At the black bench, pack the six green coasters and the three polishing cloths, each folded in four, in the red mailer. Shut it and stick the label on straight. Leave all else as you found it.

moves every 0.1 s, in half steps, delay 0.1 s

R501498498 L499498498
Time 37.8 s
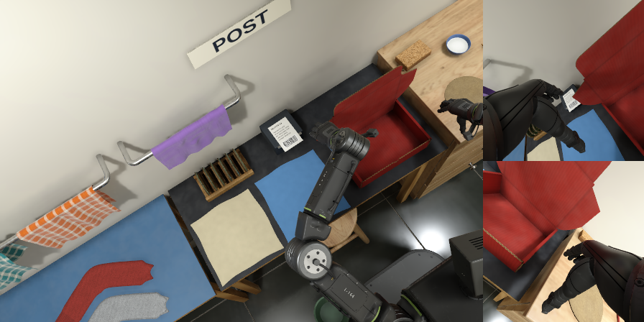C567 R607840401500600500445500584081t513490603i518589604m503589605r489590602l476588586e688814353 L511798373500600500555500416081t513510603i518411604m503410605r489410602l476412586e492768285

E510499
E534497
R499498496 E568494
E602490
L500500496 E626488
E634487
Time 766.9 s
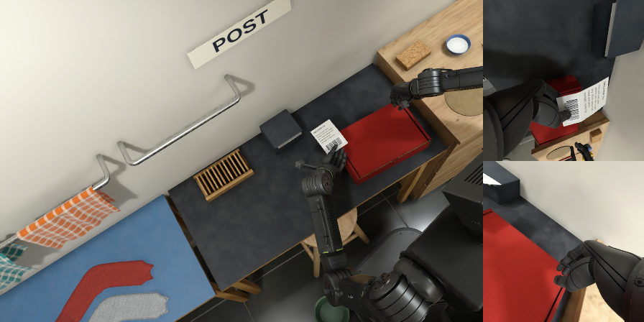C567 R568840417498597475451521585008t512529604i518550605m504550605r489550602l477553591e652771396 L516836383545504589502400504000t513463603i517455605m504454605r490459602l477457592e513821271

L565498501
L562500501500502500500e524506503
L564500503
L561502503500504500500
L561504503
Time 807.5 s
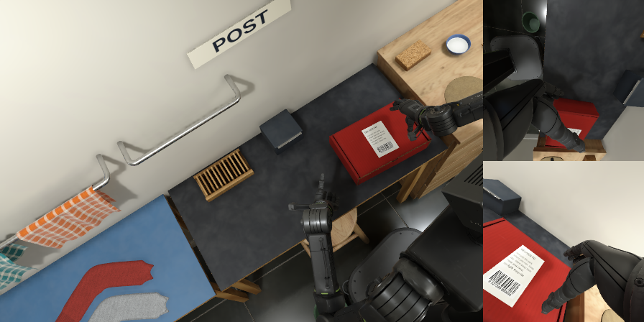C567 R570836403487599503456492589081t513489603i518589604m503589605r489590602l477585587e656772393 L504828348516527595490405529081t512510603i518412605m503410605r489410602l476412586e508819244

R570468526499500510500
R570468526499500513500
R566472525499500513500
R565474522499500513500
R563476522499500510500
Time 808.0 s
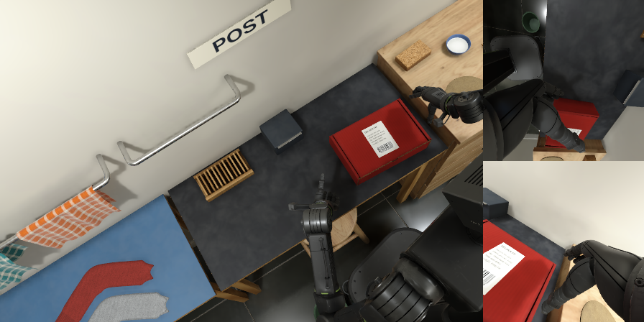C567 R585829409479598503457488590081t513489603i518589604m503589605r489590602l477585587e669753387 L504828348516527595490405529081t512510603i518412605m503410605r489410602l476413586e508819244

R564478521499502510500
R565480522499502510500
R565480522499502513500
R567480521499500513500
R565482519498500511500
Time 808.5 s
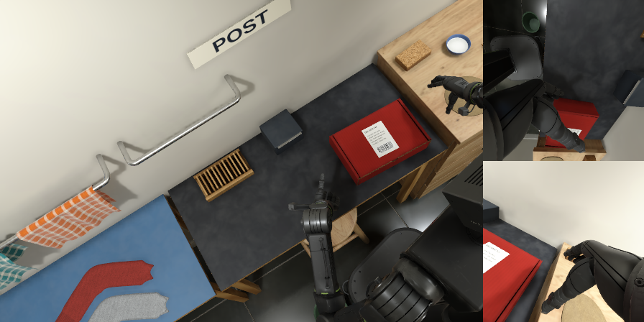C567 R598824414470595502459485590081t513489603i518589604m503589605r489590602l477585587e675737379 L504828348516527595490405529081t512510603i518412605m503410605r489410602l476413586e508819244

R561484518499500510500
R552486516499502507500
R542488513499502507500
R530490508
R516494503500500503500
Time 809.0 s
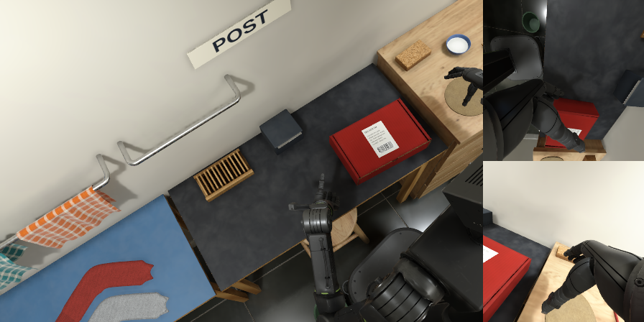C567 R610821418464593502461483590081t513489603i518589604m503589605r489590602l477585587e680732370 L504828348516527595490405529081t512510603i518412605m503410605r489410602l476413586e507819245

hold
hold
R500498497
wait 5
R498498496
hold
hold
